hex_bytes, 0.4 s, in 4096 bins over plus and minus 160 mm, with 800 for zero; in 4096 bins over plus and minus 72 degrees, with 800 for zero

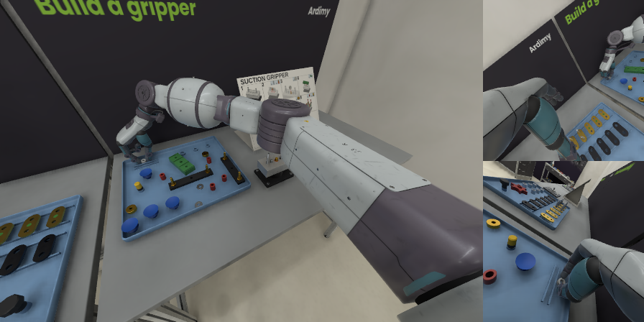R -395 419 487, -1 100 0, -90 -1 -44, 4, tips 21 41 154, 24 76 155, 9 55 90. L -619 89 113, 0 100 0, 26 0 -97, 119, tips 21 14 152, 30 -130 154, 6 -130 154. Base. Head -15 42. Camera 446, 0 67 75, 100 0 0

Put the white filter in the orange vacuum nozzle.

91D6546378067FE889FFF8008008008008008008008027E9800800800800800800000800800800800800800800800800800800800800800
